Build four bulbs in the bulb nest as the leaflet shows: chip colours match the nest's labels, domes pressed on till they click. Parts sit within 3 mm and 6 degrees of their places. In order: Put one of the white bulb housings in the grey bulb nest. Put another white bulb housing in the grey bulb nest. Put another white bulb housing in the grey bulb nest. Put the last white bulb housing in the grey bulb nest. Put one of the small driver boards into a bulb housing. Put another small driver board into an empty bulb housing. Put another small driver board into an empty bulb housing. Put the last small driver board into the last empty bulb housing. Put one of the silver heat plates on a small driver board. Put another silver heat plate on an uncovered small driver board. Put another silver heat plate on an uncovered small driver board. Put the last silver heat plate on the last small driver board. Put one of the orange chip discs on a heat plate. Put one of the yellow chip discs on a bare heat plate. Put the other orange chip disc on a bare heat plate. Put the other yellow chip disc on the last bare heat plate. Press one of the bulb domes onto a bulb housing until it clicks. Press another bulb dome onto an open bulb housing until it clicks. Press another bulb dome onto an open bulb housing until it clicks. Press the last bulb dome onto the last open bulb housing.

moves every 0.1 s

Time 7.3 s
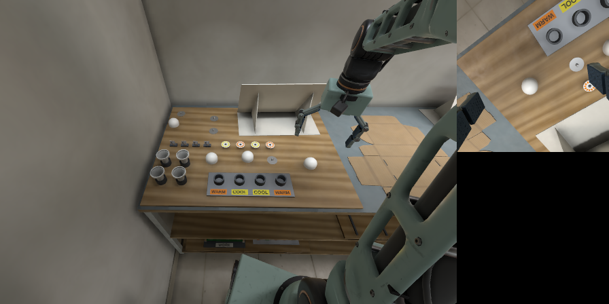C549 R574603353500600500406500534138e546502276

hold
B500502502
B501508508
B502516517
B502524524
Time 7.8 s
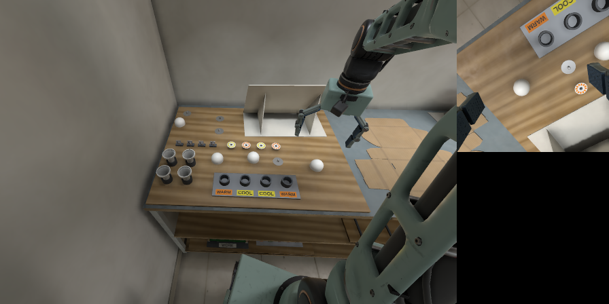C549 R574603353500600500406500534138e547502275

B503529529
B503531531
B503530531
B503528528
B502524524
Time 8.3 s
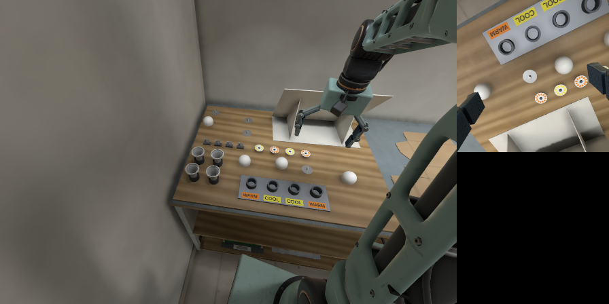C549 R574603353501600500406501534138e546502276

B501517518
B501510510
hold
hold
hold
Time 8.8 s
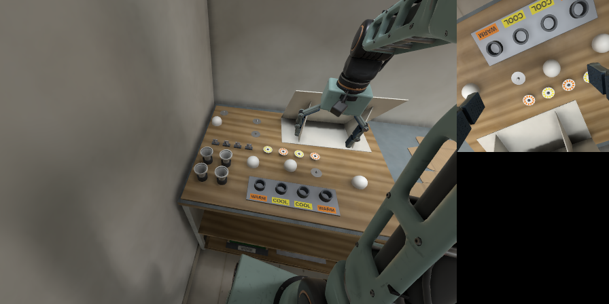C549 R574603353501600500406500534138e546502276

hold
hold
R492502502500496500460
R484504505500492500460
R474506508500488500460
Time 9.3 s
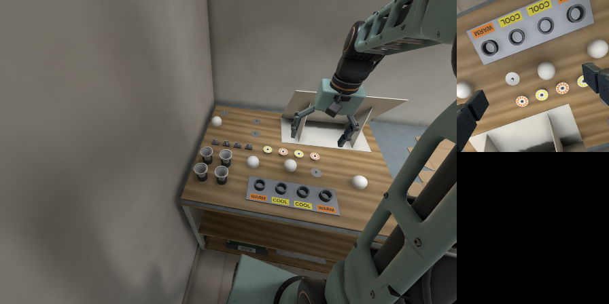C549 R570604355500600500404500526122e546502276

R466509510500483500460
R458513512500479500460
R454515514500477500468
R451517515500475500500
R451519515500475501500
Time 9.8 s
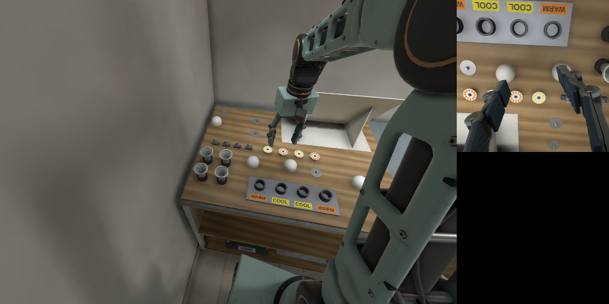C549 R545612362501600500401501483070e541504282

R452520515500475501500
R453520514501475500500
R452520515501475501500
R452521514500475501500
R453523515500475501500
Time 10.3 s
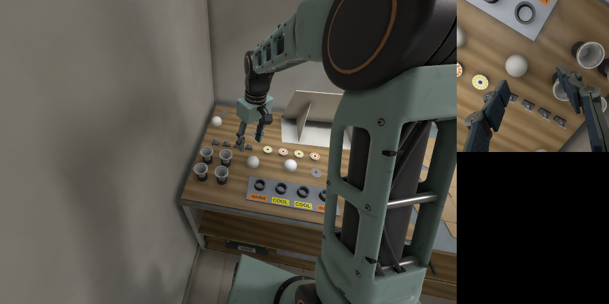C549 R521622370501600499418500443070e535511294

R452523514501475501500
R453522514501475501500
R453522514501475501500
R453522515501476500500
R455521514501477500500
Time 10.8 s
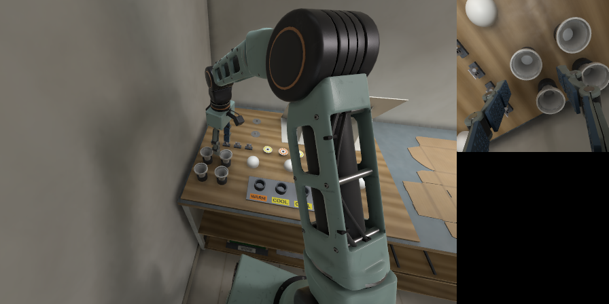C549 R495635378501600500453500412070e526523308

R460518511500480501500
R470513509500484501500
R479508507501489501500
R485505505501493501500
R493503502501496501500
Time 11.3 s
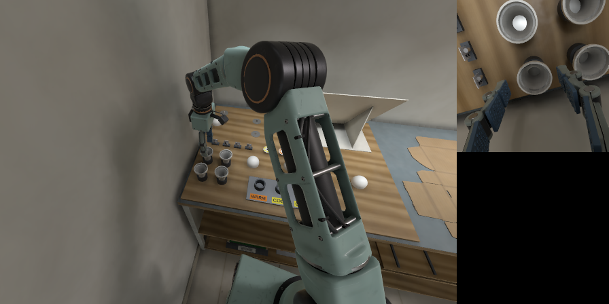C549 R479642383500600499480499402070e520533315

R498501501
hold
hold
R499507500
R497513500
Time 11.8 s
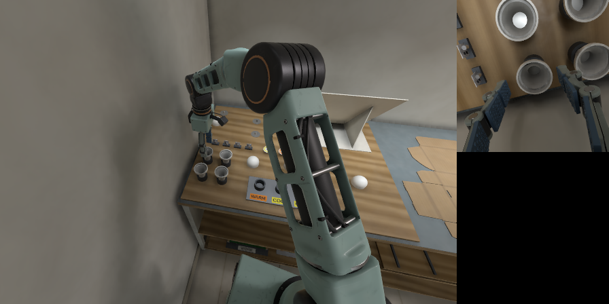C549 R479644383499600500480500402070e519533316

R497516500
R499515500
R501510500
R500506500
R500503500
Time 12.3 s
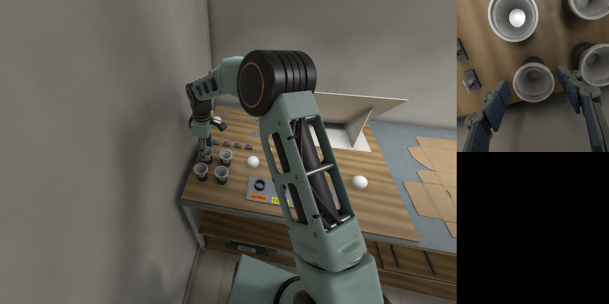C549 R478650383500600500480500402070e518536318

hold
hold
R500499500500500499479
hold
R500500500500500500500
hold
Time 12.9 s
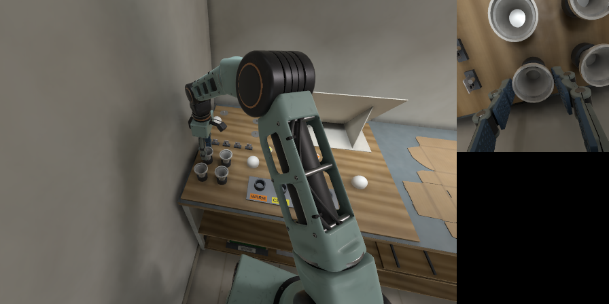C549 R478650383500600500480500402054e518536317

hold
hold
R499500500500500500495
hold
hold
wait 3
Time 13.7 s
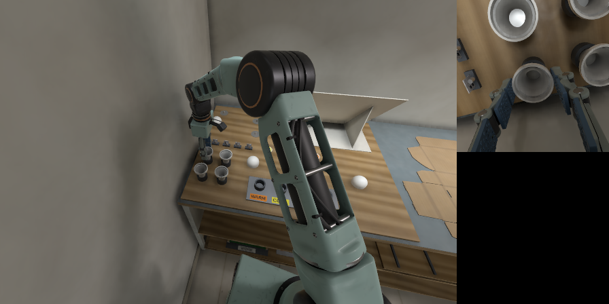C549 R478650383500600500480500402053e518536317

R500494500
R500487500
R501478500
R502470499
R510463495
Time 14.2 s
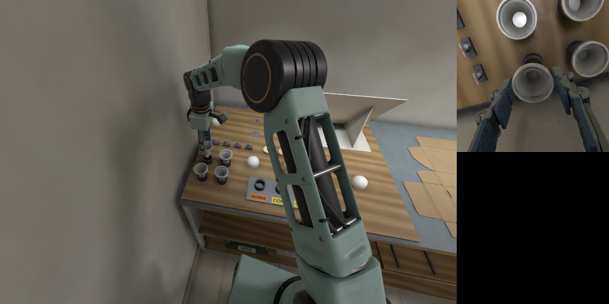C549 R479638382500600500480500402053e519532315

R521462489
R534470483e518471476
R542482479
R545491476
R546496476
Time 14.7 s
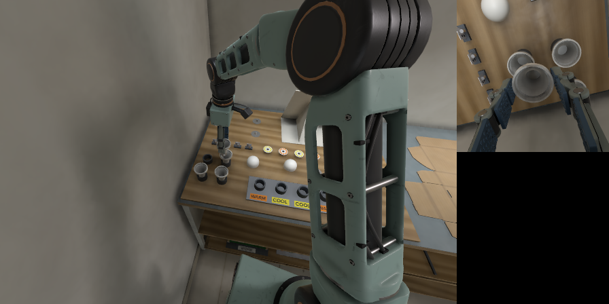C549 R499627372499600501480501402053e530517301

R547500476
R547502476
R547504476
R546506476
R546508476
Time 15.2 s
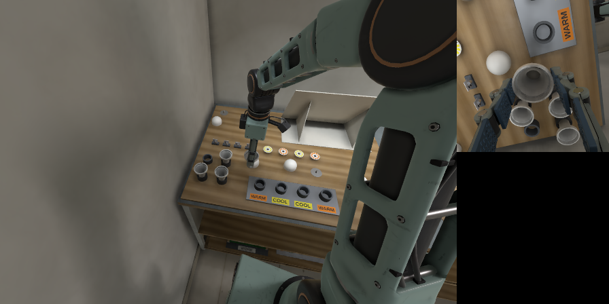C549 R525629358500600501480500402053e541508289

R546510476
R545512477
R543513478
R536513481
R529513485
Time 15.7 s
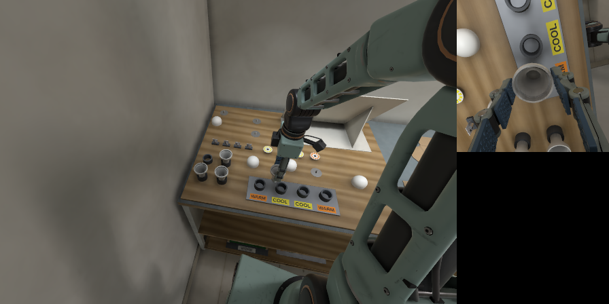C549 R548636346500600500480500402053e548505283

R519511490
R512508494
R505504497
hold
hold
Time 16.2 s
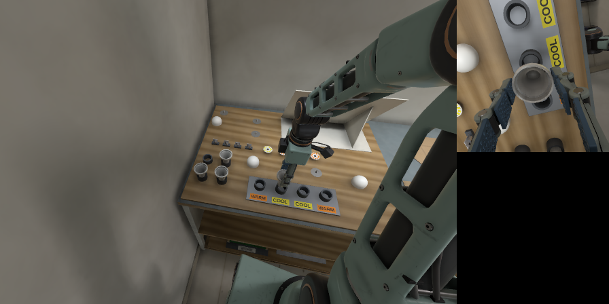C549 R552639344500600500480500402053e550505283

R504503500
R507506500
R506509500
R502511500
R500513500
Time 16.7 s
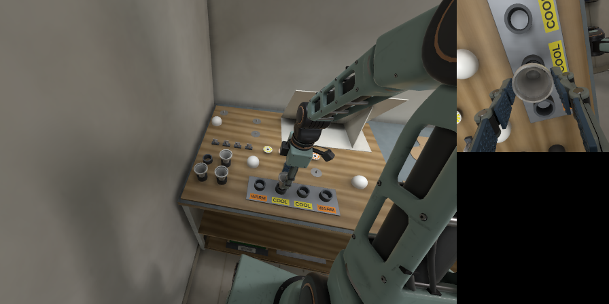C549 R554642344500600500480500402053e551507286

R500515500
R500512500
R500507500
hold
R500501500
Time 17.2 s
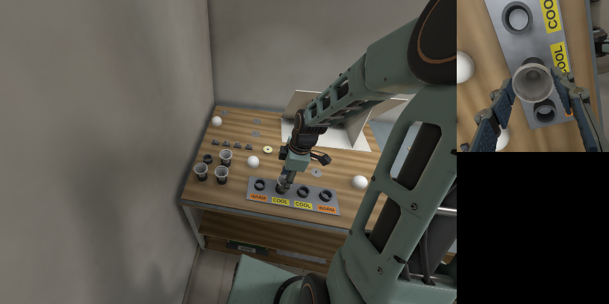C549 R554648344500600500480500402053e552509290

hold
R500500500
R500500500500500500511
hold
hold
hold
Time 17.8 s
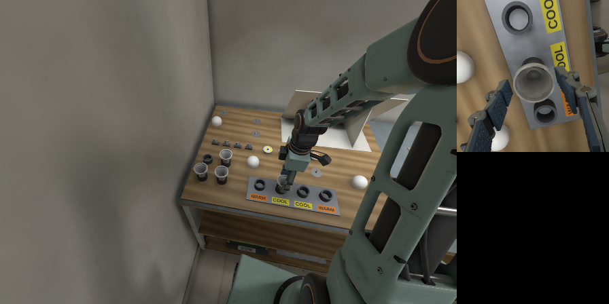C549 R554648344500600500480500402065e552509290

R500499500
R500494500
R499488500
R492483502
R483482503500500500505
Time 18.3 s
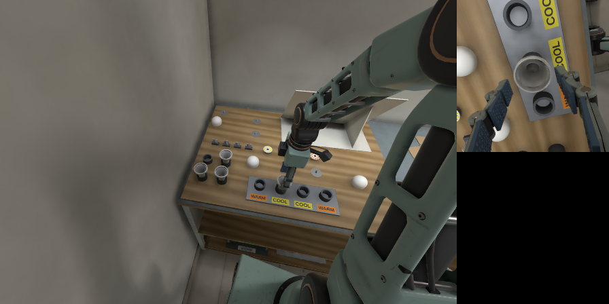C549 R553643344500600500480500402065e551507286

R469486507
R457491509
R450496510
R449499510
R450500510
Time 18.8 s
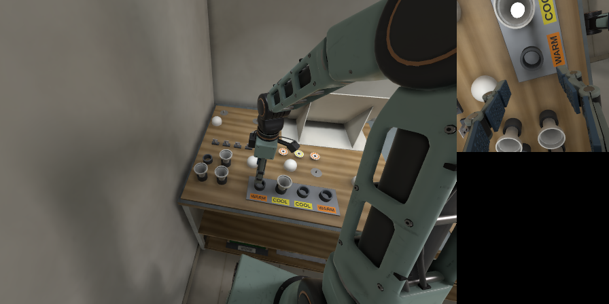C549 R527638350501600500480500402070e543507288

R450500511
R449501511
R449503510e477509514
R450503510
R449503510
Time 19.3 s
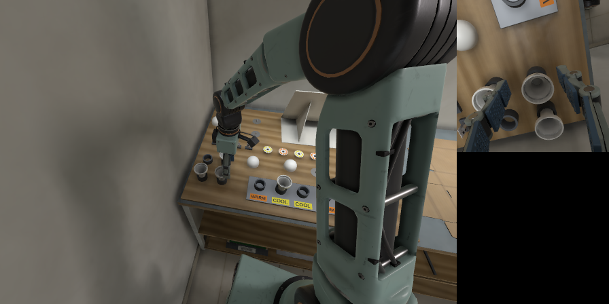C549 R502639355501600500480500402070e531512295

R450504510
R452505510
R459506509
R468506506
R478504504
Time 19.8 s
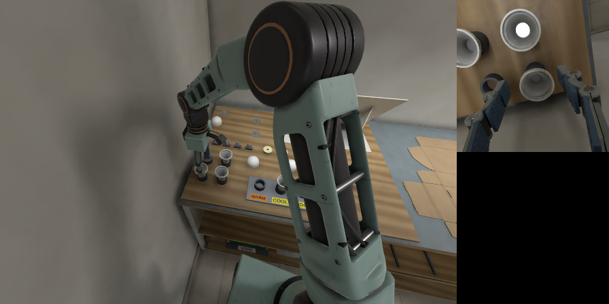C549 R477642360501600500480500402070e519520303

R486503503
R493502502
hold
hold
hold
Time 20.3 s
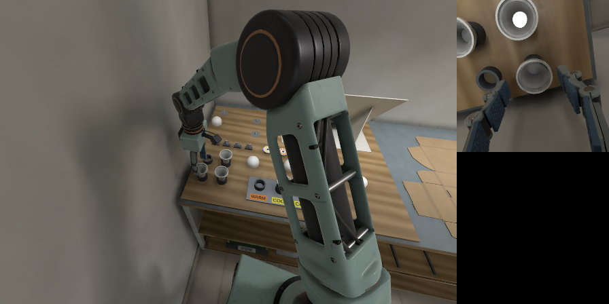C549 R474643361500600500480500402070e517522304

hold
R499506499
R499512499
R499514499
R500513500
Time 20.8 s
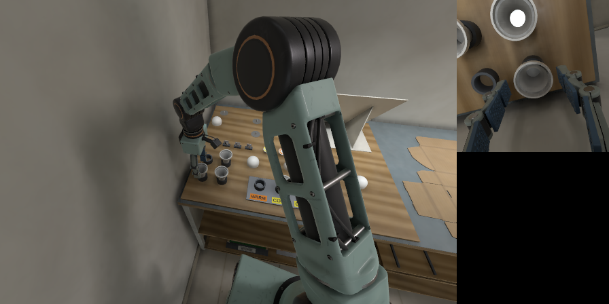C549 R474648361500600500480500402070e516524305

R500509500
R500505500
R500503500
hold
hold
R501500500500500500479
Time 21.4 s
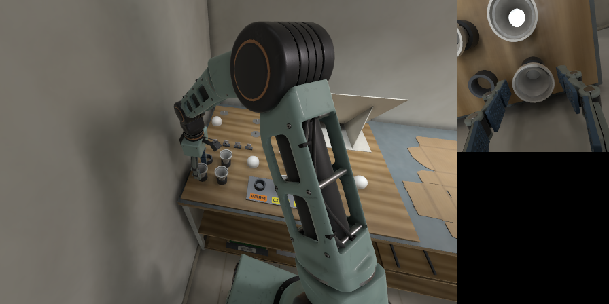C549 R474650361500600500480500402070e516525306

hold
hold
hold
hold
hold
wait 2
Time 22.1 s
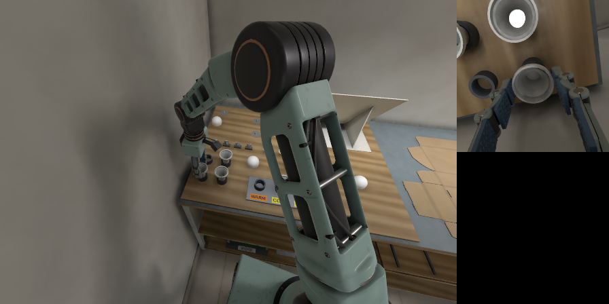C549 R474650361500600500480500402053e516525307

R500494500
R500486500
R500477500
R501469500
R509462498
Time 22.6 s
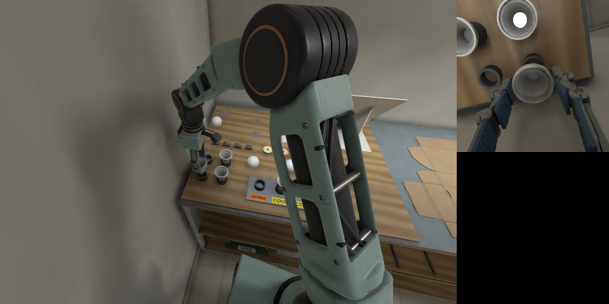C549 R475638360500600501480501402053e518521303

R520460496
R535470493
R546482491
R551493490
R552500489
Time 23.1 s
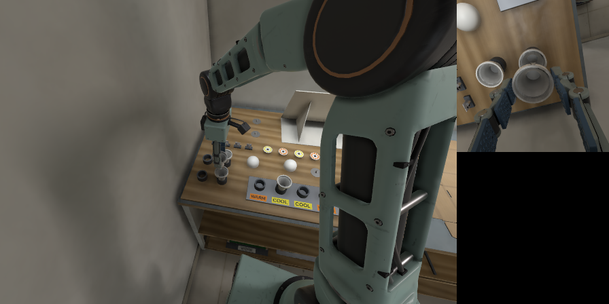C549 R494627357499600501480501402053e530510291

R551506489
R550510490
R549513491
R548515491
R539516492
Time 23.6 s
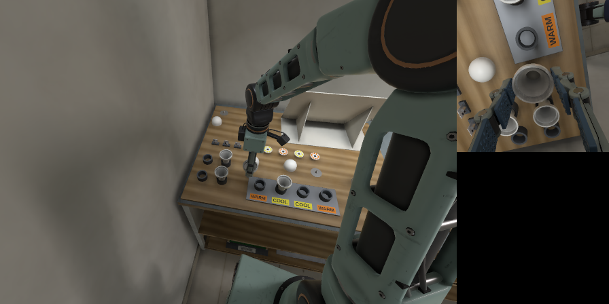C549 R524634350500600500480500402053e540506286

R530516493
R519513495
R512510497
R506505499
hold
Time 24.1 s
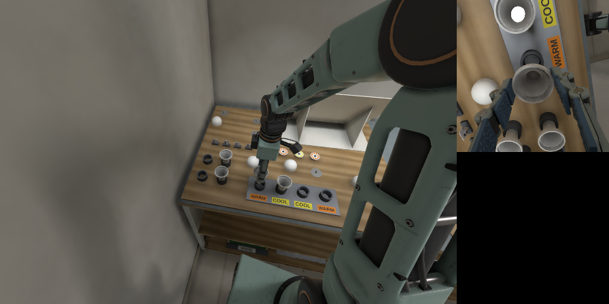C549 R532639348500600500480500402053e543507287

hold
hold
R503503500
R506506499
R505509499
R502510500e497503507
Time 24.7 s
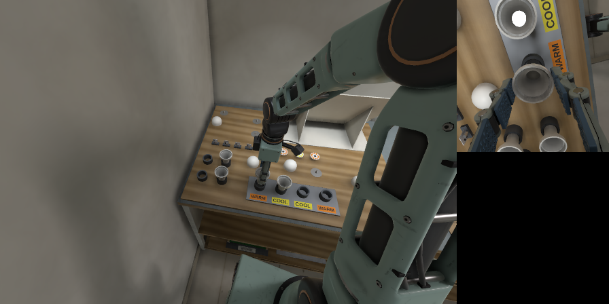C549 R533641348500600500480500402053e544508289

R501513500e496505509
R500515500
R500512500
R500507500
R500503500
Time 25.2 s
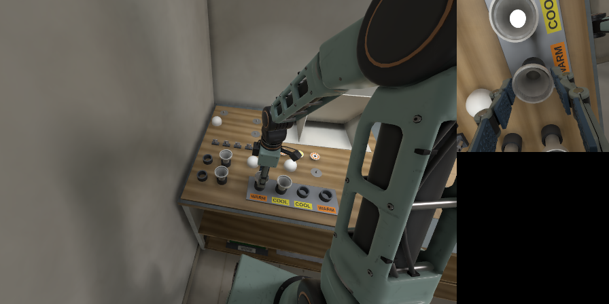C549 R534648348500600500480500402053e543510293

hold
hold
R500500500500500500511
hold
hold
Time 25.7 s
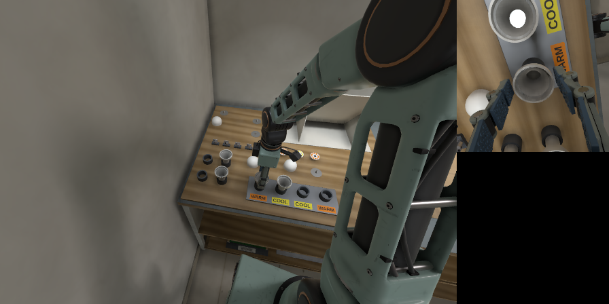C549 R534648348500600500480500402065e543510293

hold
R500499500
R500495500
R499489500
R496483501
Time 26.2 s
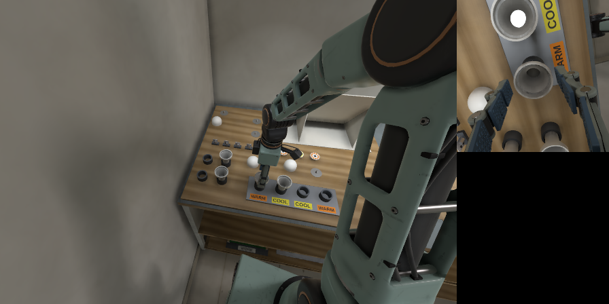C549 R533645348500600500480500402065e543509291

R490480502500500500505
R476484505
R463491508
R456498510
R456502509
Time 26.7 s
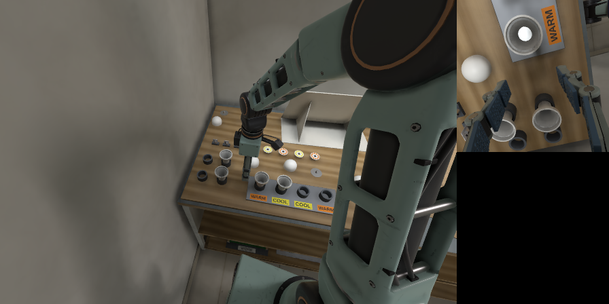C549 R516639352500600500480500402070e537509290

R456504509
R458506509
R465507507
R473507505
R481506504
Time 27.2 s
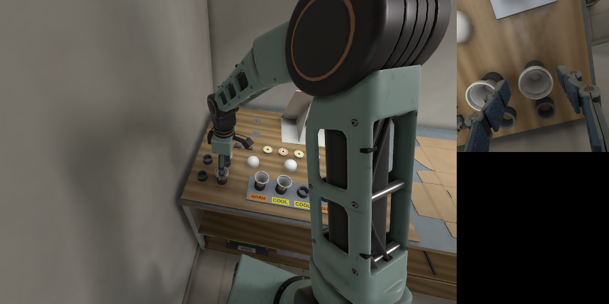C549 R497642356501600500480500402070e528514297

R488505503
R495503502
R499501500
hold
hold
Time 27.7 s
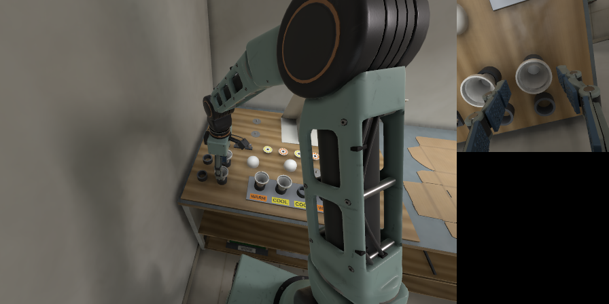C549 R495643357500600500480500402070e527515299

R500506499
R499512499
R499514500
R500512500
R500508500
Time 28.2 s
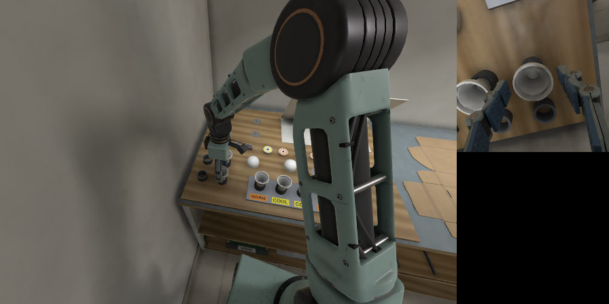C549 R495649356500600500480500402070e526517302

R500505500
hold
hold
R500500500500500500479
hold
hold
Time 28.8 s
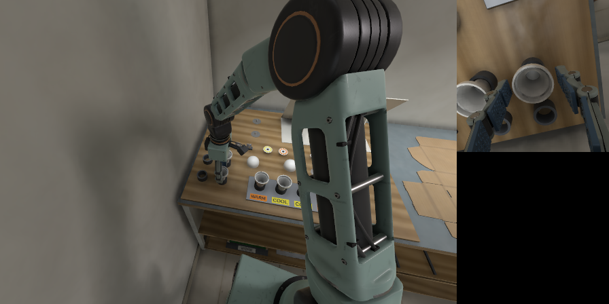C549 R495650356500600500480500402062e526518302

hold
hold
hold
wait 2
R500494500
R500487500
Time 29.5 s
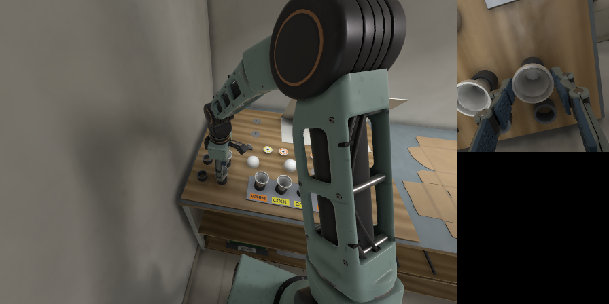C549 R495649356500600500480500402053e526518302

R500478500
R501471500
R509464501
R519461502
R531465502
